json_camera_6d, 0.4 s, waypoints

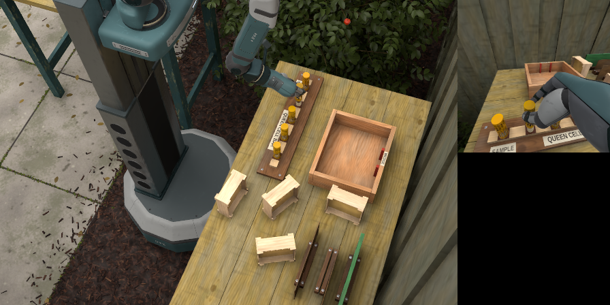R 222 -208 1858, 56 0 83, 63 66 -42, 9, tips 15 30 124, 15 65 125, 7 43 68. Camera 1662, -8 -48 -87
{"arm": {"position": [0.222, -0.208, 1.858], "rotation": [0.546, -0.753, -0.367, 0.626, 0.658, -0.418], "gripper": 0.009, "thumb": [0.015, 0.030, 0.124], "index": [0.015, 0.065, 0.125], "middle": [0.007, 0.043, 0.068]}}

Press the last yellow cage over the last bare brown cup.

{"arm": {"position": [0.224, -0.207, 1.859], "rotation": [0.547, -0.753, -0.366, 0.625, 0.658, -0.419], "gripper": 0.000, "thumb": [0.015, 0.034, 0.123], "index": [0.015, 0.062, 0.125], "middle": [0.006, 0.043, 0.068]}}
